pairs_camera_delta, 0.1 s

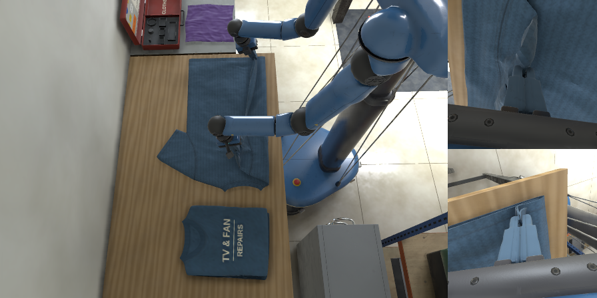R 149 -457 1778, 44 35 83, 90 -18 -40, 4. L 53 -5 1547, 34 37 86, -94 14 31, 3. Base. Camera 1499, -3 -39 -92

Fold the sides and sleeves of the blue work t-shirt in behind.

R: position x=-3 y=+2 z=+4 rotation rx=+0.1 ry=+2.3 rz=-1.0 grip=-1 | L: position x=-7 y=+7 z=+16 rotation rx=+0.0 ry=+0.9 rz=-0.4 grip=-1 | base forward=+0 left=+0 turn_left=+0.0
